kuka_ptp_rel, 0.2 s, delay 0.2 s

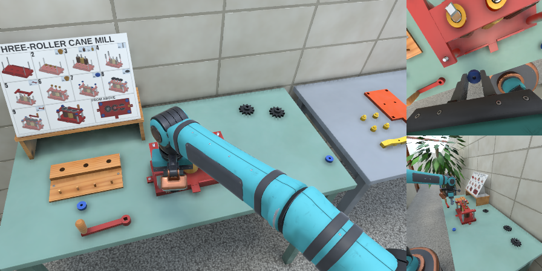R joints 0 -8 111 0 77 -147, 568 -1 132, 0 0 -100, -55 -83 0, 28. Camera 127 289 869, 51 -47 -72, -65 -76 4

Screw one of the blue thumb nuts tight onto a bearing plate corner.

PTP_REL {A1 -0.29, A2 1.36, A3 -0.78, A4 -0.16, A5 -0.89, A6 -2.18}
GRIP(0.0)
